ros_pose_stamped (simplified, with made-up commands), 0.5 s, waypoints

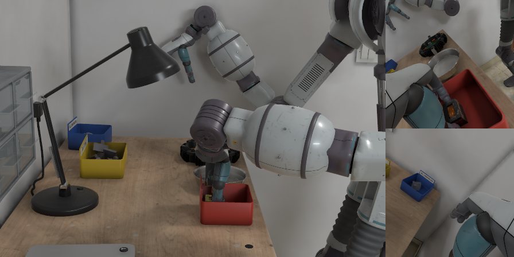R 645 -321 207, 0 0 -100, 99 10 0, 119, tips 21 -14 152, 30 130 154, 6 130 155. L 441 400 42, 0 0 -100, -11 99 0, 27, tips 21 -25 153, 23 -88 155, 9 -55 79. Base. Camera 396 1662 567, 8 -96 -27, -100 -9 3
right_pose: {position: {x: 0.6445, y: -0.3205, z: 0.2071}, orientation: {x: 0.670, y: 0.742, z: -0.001, w: 0.001}}
right_gripper: {position: 0.1190}
right_thumb: {thumb_x: 0.0213, thumb_y: -0.0136, thumb_z: 0.1519}
right_index: {index_x: 0.0300, index_y: 0.1296, index_z: 0.1536}
right_middle: {middle_x: 0.0057, middle_y: 0.1302, middle_z: 0.1545}
left_pose: {position: {x: 0.4413, y: 0.3997, z: 0.0416}, orientation: {x: -0.053, y: 0.999, z: 0.001, w: 0.002}}
left_gripper: {position: 0.0267}
left_thumb: {thumb_x: 0.0211, thumb_y: -0.0248, thumb_z: 0.1532}
left_index: {index_x: 0.0229, index_y: -0.0882, index_z: 0.1549}
left_middle: {middle_x: 0.0089, middle_y: -0.0555, middle_z: 0.0787}
base: {forward: 0.0000, left: 0.0000, turn_left: 0.000}

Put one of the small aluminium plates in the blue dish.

right_pose: {position: {x: 0.6445, y: -0.3206, z: 0.2074}, orientation: {x: 0.670, y: 0.743, z: -0.001, w: 0.001}}
left_pose: {position: {x: 0.4407, y: 0.3832, z: 0.0882}, orientation: {x: -0.053, y: 0.999, z: 0.001, w: 0.003}}
left_gripper: {position: 0.0203}
left_thumb: {thumb_x: 0.0212, thumb_y: -0.0292, thumb_z: 0.1532}
left_index: {index_x: 0.0225, index_y: -0.0840, index_z: 0.1549}
left_middle: {middle_x: 0.0089, middle_y: -0.0545, middle_z: 0.0927}
base: {forward: -0.0001, left: -0.0001, turn_left: 0.000}
